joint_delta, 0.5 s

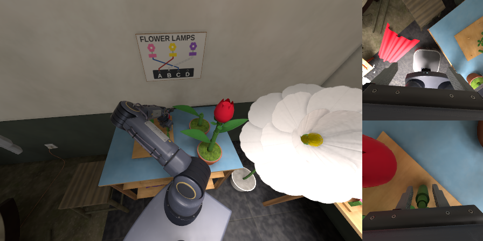R joints -6 69 -68 91 56 37 22, 443 -496 48, 0 -24 -97, -100 2 0, 43. L joints -34 22 -3 59 -17 109 27, 432 109 537, 0 0 -100, 0 -100 0, 110. Torso joints 532. Base. Head -55 48. Camera 18 -65 803, 38 -55 -75, -82 -57 0

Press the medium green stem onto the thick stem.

R499500499500499501502467 B500500500
